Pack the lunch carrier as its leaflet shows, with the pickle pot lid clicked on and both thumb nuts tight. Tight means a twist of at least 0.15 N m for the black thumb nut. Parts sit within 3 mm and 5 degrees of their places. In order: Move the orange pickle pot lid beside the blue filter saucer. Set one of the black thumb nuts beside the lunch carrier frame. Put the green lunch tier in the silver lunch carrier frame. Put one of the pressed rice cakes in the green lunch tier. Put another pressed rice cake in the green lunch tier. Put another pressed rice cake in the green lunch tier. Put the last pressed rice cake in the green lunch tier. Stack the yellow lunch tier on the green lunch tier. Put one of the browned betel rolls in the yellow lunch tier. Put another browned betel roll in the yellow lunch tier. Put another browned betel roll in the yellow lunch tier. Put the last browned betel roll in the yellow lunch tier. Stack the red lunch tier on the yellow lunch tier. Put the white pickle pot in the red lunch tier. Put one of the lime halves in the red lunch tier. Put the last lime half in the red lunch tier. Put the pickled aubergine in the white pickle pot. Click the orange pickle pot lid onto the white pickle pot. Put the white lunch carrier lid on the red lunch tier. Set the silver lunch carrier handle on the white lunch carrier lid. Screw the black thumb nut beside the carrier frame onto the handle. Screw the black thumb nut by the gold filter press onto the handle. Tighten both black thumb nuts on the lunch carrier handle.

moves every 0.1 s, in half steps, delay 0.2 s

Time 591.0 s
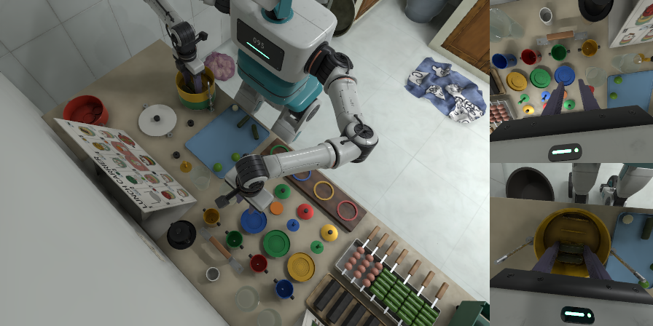C565 R457742443500600500566500425063e415666505 L508718315500600500427500569036e577665343

hold
hold
R500472500e505482504
R500440500e510468508
R500416500e513464508
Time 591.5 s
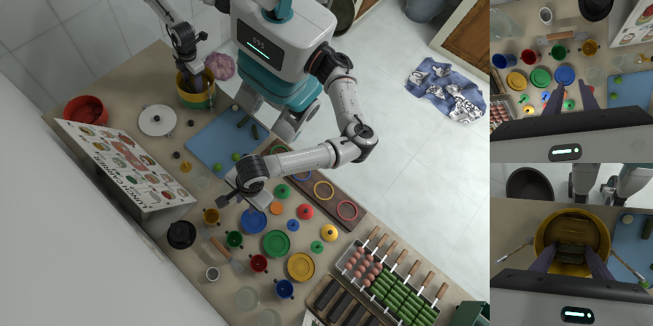C565 R457740443500600500566500425070e416664505 L508718315500600500427500569036e577665343

R502404499500498500464e514460507
R513402491502488499500
R528408481502478499500
R550426467502472499500
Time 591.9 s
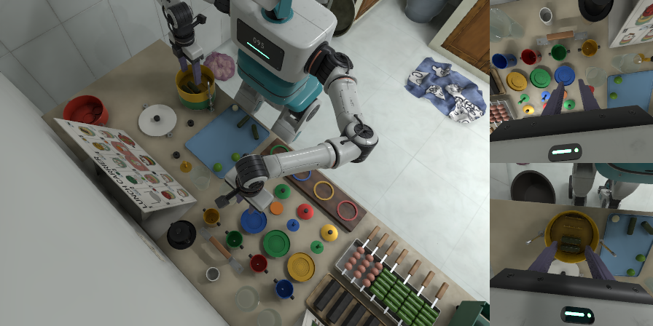C565 R458720442500600500569500428070e418656506 L508718316500600500427500569036e577665343

R569448452501470497500
R581470444501470497500e529460409
R587486443501470497500e535466408
R587498443499470496500e539478407
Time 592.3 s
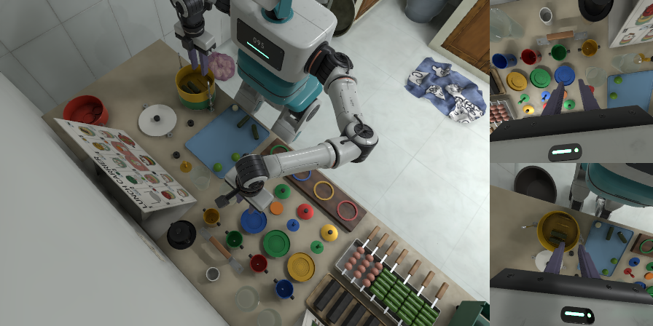C565 R472707433501600501583499445034e424646490 L508718315500600500427500569036e577665343

R586504441498470497500
R586512441498470497500
R587520443498470497500
R584530445498470497500
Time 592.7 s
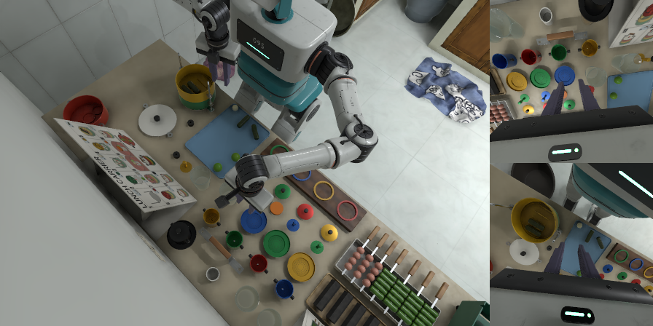C565 R491708420503600501594498465034e433643469 L508718315500600500427500569036e577665343

R579542446498470497500e552514423
R572556450498470497500
R564568455498470497500
R551582464497472495500
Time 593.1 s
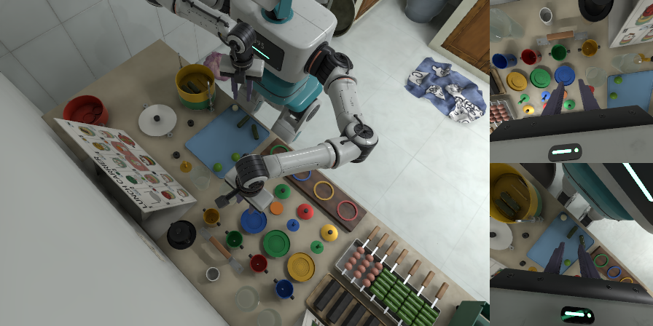C565 R509717409504600502599496488034e445646451 L508718315500600500427500569036e577665343

R539592472495472496500
R526596481496472498500e513548465
R514594488498474497500e507546474
R506576494498482497500
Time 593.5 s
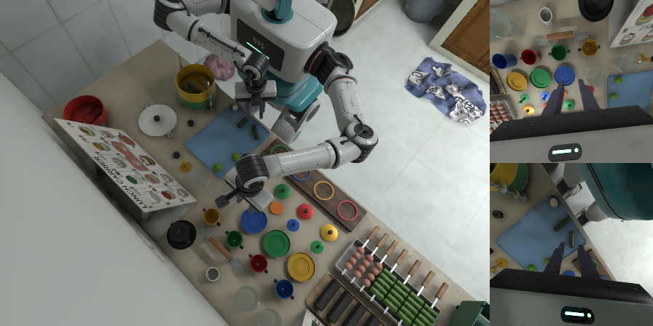C565 R518736402506600502599494510034e451657440 L508718315500600500427500569036e577665343

R502552499497490499500
R500526500
hold
hold
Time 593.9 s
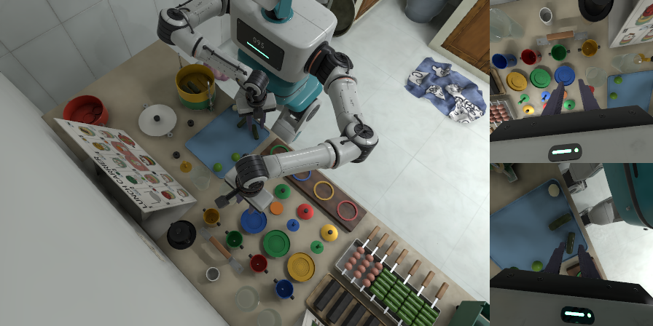C565 R519748402506600502598494519034e452663437 L508718315500600500427500569036e577665343

hold
R500500500
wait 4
R500522500
R500542500500498500500
R499540498
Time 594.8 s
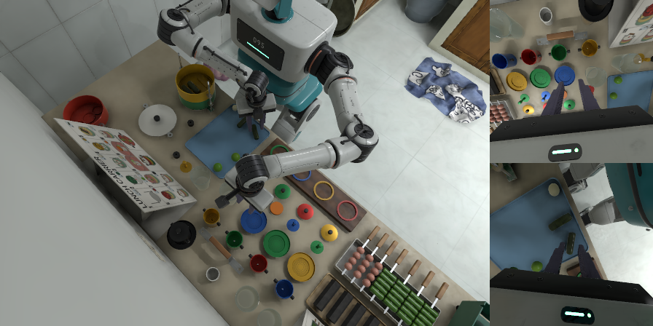C565 R519749401506600501598494519034e452664437 L508718315500600500427500569036e577665342

R499528498
R500514500
hold
R500500500
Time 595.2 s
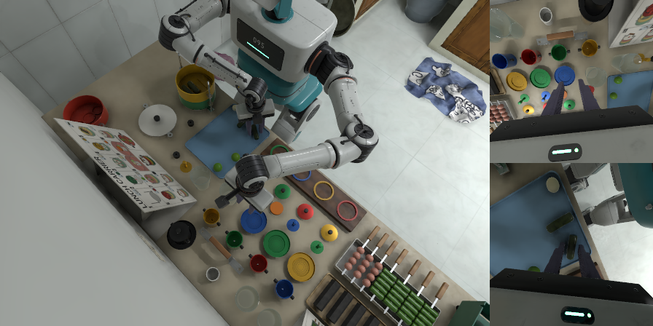C565 R519757401506600501598494520034e452668435 L508718315500600500427500569036e577665342

R500500500500500500482
hold
hold
hold
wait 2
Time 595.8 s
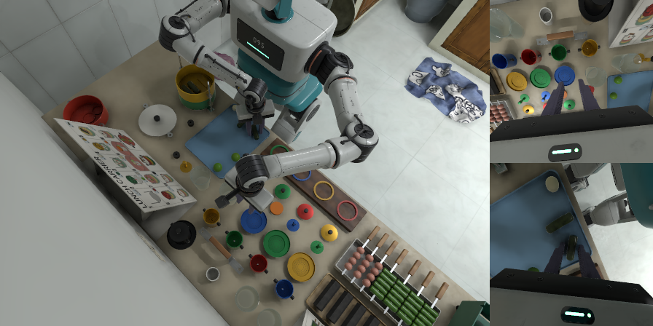C565 R519757402506600501598494520021e452668435 L508718315500600500427500569036e577665342

hold
hold
R500472500500496500500
R497440502500494500500
R488416510500490500500e483456525
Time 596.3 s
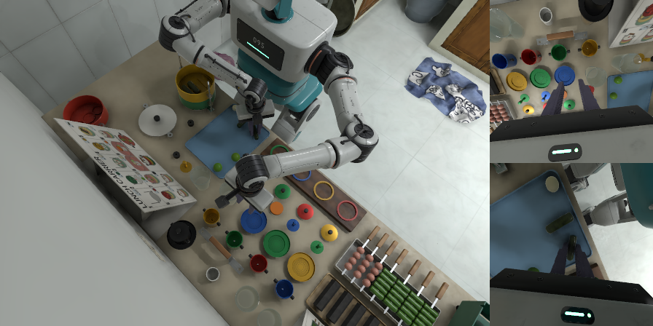C565 R519755402506600502598493521019e452667436 L508718315500600500427500569036e577665343

R477406523500484500500e475450535
R462408537500482500500
R449420550502482499500
R440436561503482501500
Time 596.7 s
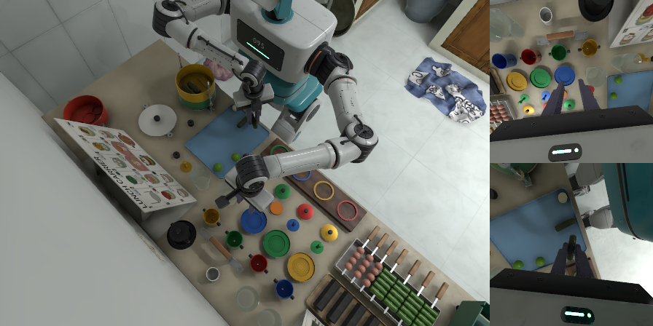C565 R514735406506600501595494531019e446657444 L508718315500600500427500569036e577665343

R431448567501482502500
R427460572501482502500e437492582
R425470576503482501500e438500588
R422480578503482501500e442510593
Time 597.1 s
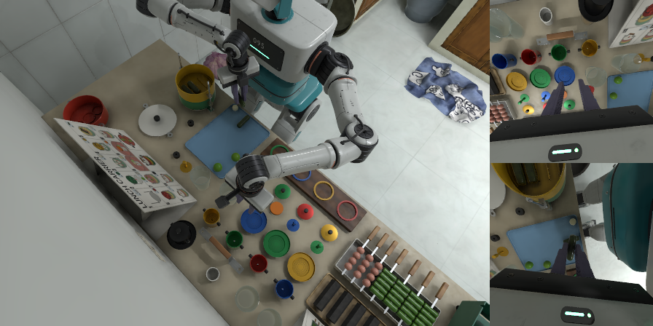C565 R499723421506600502590494544019e432654460 L508718315500600500427500569036e577665343

R421488576503482501500e446518600
R420492579503482501500e452526606
R420496579503480501500e460534610
R424506577503482501500e469538614
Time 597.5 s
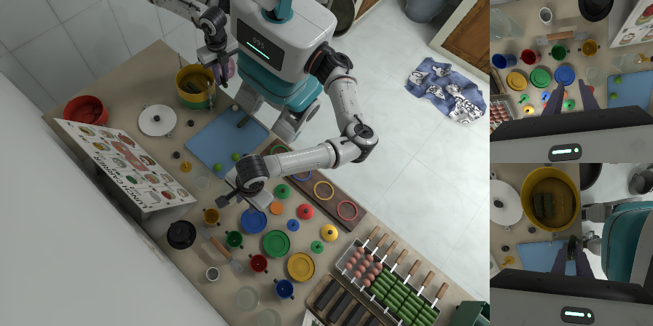C565 R482719438506600503582494556019e420658483 L508718315500600500427500569036e577665343

R431516570503484501500e481540606
R455530544503488501500
R480538518
R494528506503498501500
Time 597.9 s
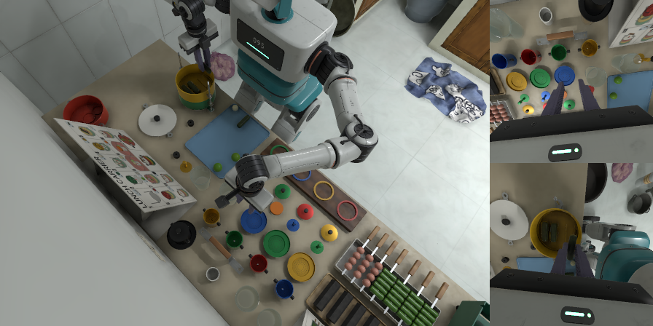C565 R468722452506600504575493566019e415666505 L508718316500600500427500569036e577665343

hold
hold
hold
hold
hold
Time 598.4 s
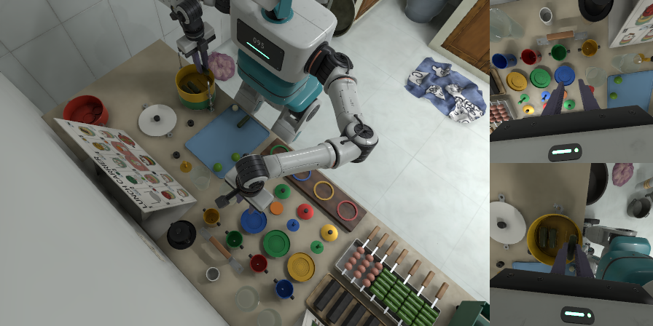C565 R467726452506600505574493566019e415668505 L508718315500600500427500569036e577665343

hold
R499520498498498501500
R498540497499496503500
R499552498
R500552500
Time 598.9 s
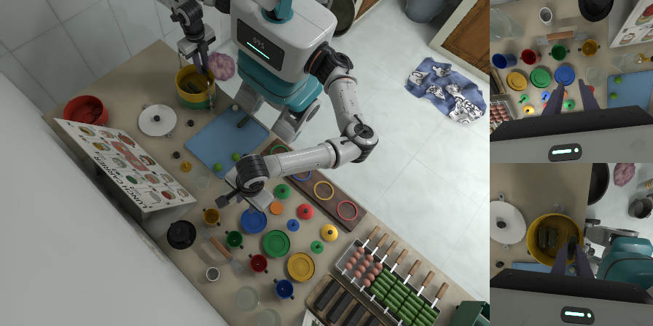C565 R467730452505600505574494567019e414670505 L508718315500600500427500569036e577665343

R501544502
R500532500
R500522500
R500516500
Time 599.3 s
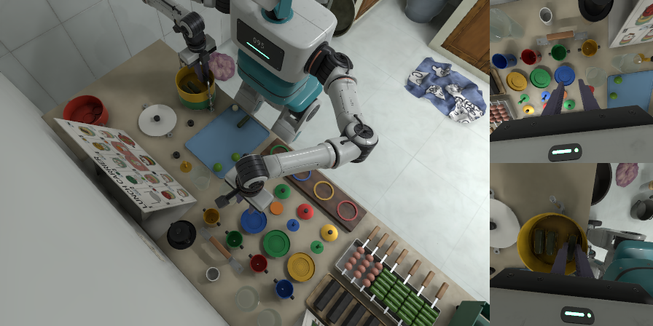C565 R467740452504600505573494568019e414675504 L508718315500600500427500569036e577665343

R500510500
R500502500500500500507
hold
hold
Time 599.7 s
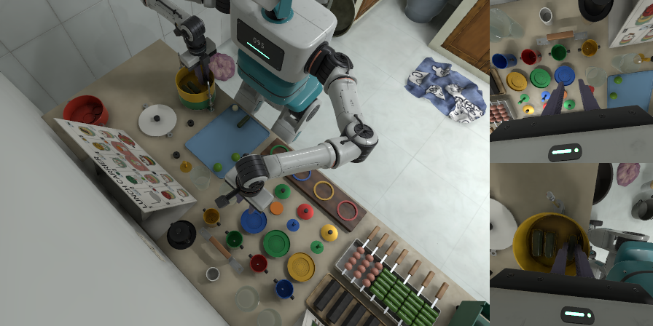C565 R467742452504600505573494568019e413676504 L508718315500600500427500569036e577665343

hold
hold
hold
R500474500
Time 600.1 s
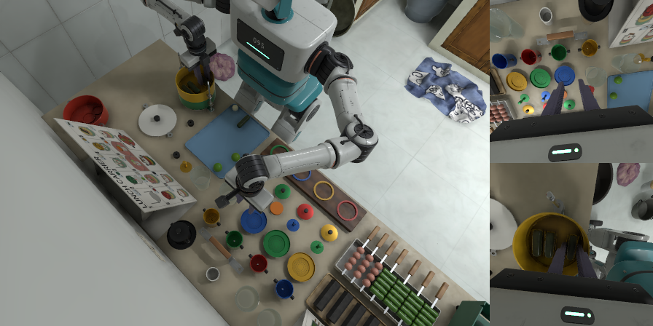C565 R467742452504600505573494568025e413676504 L508718315500600500427500569036e577665343

R500444500e503466505
R500422500e506454506
R501408497500500500540
R509404489500498500540
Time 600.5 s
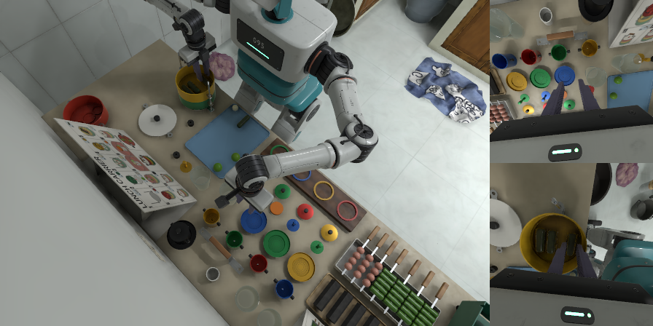C565 R467731452504600504574494568026e414670505 L508718315500600500427500569036e577665343

R523410477500496500540
R543432460500496500540
R557454445498496501533e525450411
R561476443498496501500e531456413
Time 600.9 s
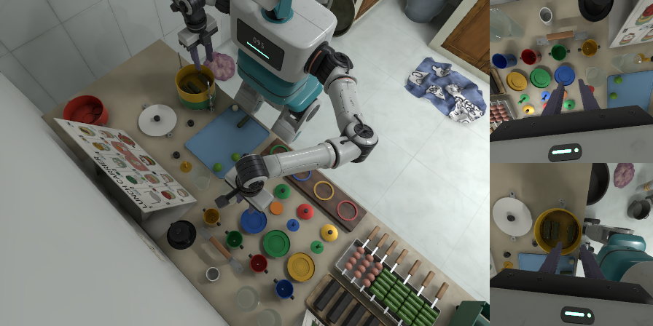C565 R472712447504600504572495569066e417659496 L508718315500600500427500569036e577665343

R557494445e531468420
R560506442498498501500e534476418
R566512437498496501500e541482413
R568524436497496499500e547492414
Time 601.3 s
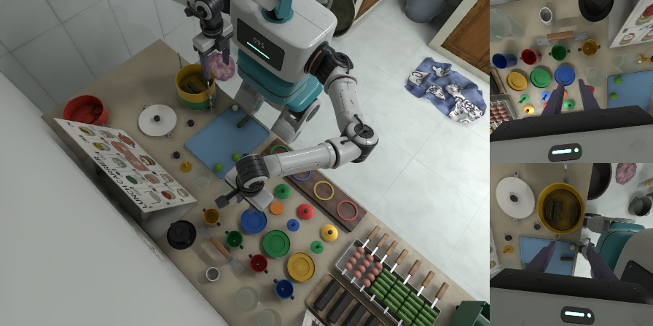C565 R486710434502600503570496571079e424651477 L508718315500600500427500569036e577665343

R566536437497496499500e547500419
R560554442496496501500
R552568449496496501500
R538582460496496501500
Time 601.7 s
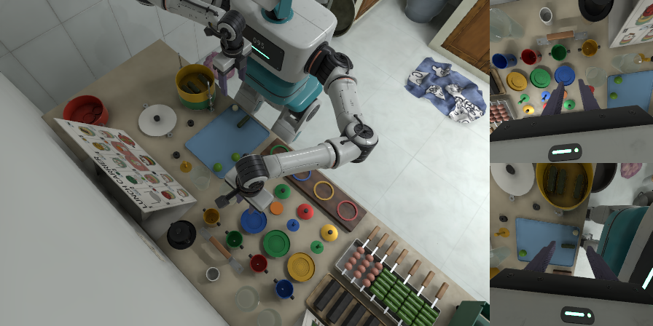C565 R500717421501600502568497573079e435651458 L508718315500600500427500569036e577665343

R526590471496496501500
R517594482497496499500e514538467
R509590489497496499500
R504572495
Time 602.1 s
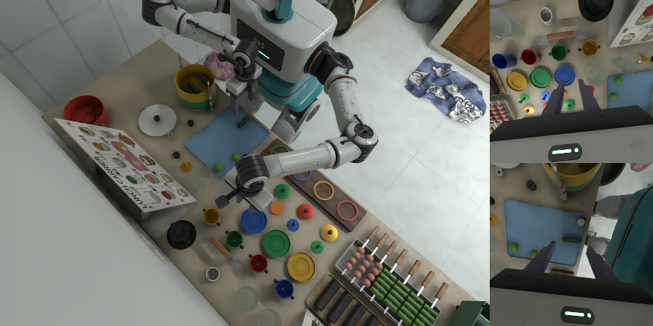C565 R507737414500600501566499575079e441659447 L508718315500600500427500569036e577665343

R502550499497498499500
R500524500
R500506500
R500500500
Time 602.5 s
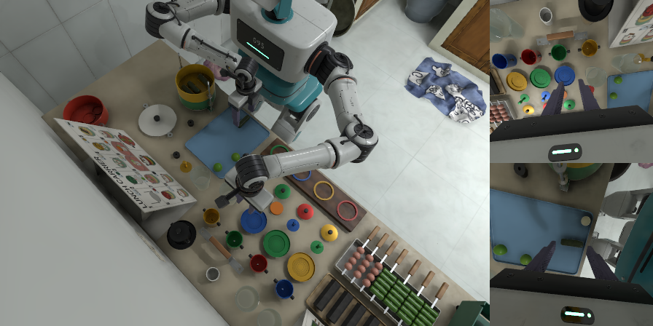C565 R507748413500600500565500576079e441664444 L508718315500600500427500569036e577665343

hold
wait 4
R501522502500498500500
R501544502
R501542502500498500500
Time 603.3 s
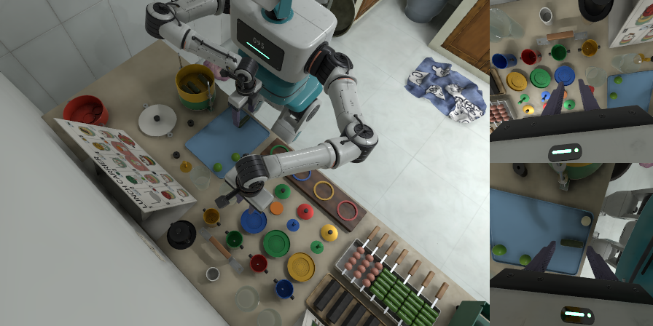C565 R507750413500600500564500577079e441665444 L508718315500600500427500569036e577665343

R498530501
R500516500
hold
hold
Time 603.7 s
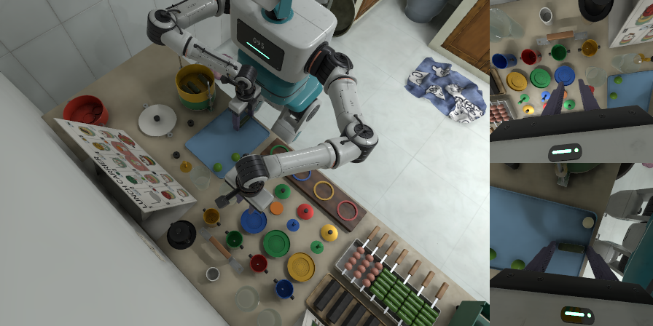C565 R507757414500600500563500577079e441669443 L508718315500600500427500569036e577665343

R500502500500500500481
hold
hold
hold
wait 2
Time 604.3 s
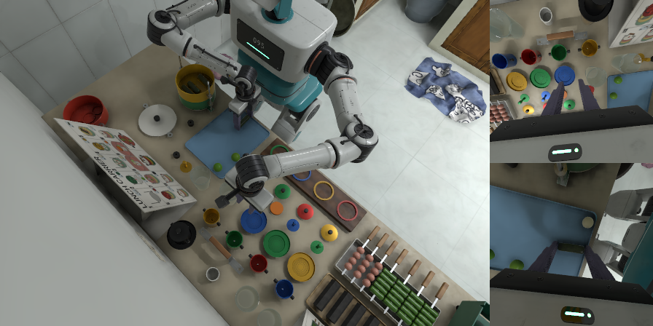C565 R508757414501600500563499577065e441669443 L508718315500600500427500569036e577665343

hold
hold
R499478498498506501500
R497456499498512501500
